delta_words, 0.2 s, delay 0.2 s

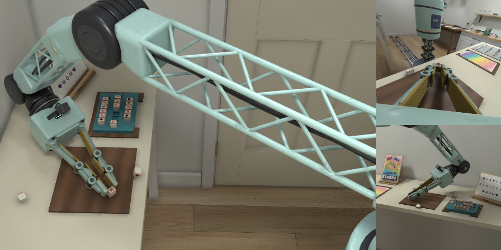R -197 994 803, 64 41 -65, -71 0 -71, 17. Base. Camera 1035, 1 70 71, 100 -1 0

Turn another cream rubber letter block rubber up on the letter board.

R down 10 tipaway 0 open 10 B500500500
